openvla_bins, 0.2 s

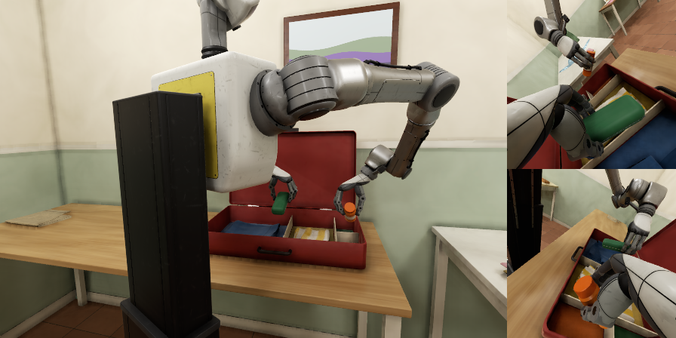R 360 160 1018, -2 100 0, -94 -2 35, 33, tips 14 24 134, 25 71 135, 7 74 135, -11 74 131. L 127 128 1185, 7 96 27, -95 -2 32, 49, tips 13 -16 134, 25 -82 136, 6 -82 136, -11 -82 131. Base. Camera 509, -2 -99 -14

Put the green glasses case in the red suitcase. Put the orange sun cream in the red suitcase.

132 131 140 117 122 130 44 128 128 129 128 128 128 128 128 128 128 128 128 128 128 128 128 128 128 86 128 128 128 128 128 128 128 128 128 128 128 128 128 128 128
